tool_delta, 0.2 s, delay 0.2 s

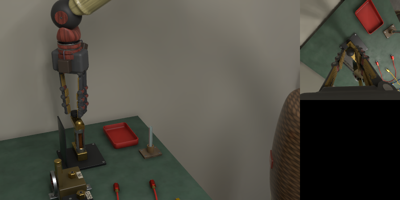R -217 498 1026, 1 100 0, 97 -1 -25, 34. Camera 654, 1 42 91, 100 -1 0

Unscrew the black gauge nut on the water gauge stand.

R499500501499499601500
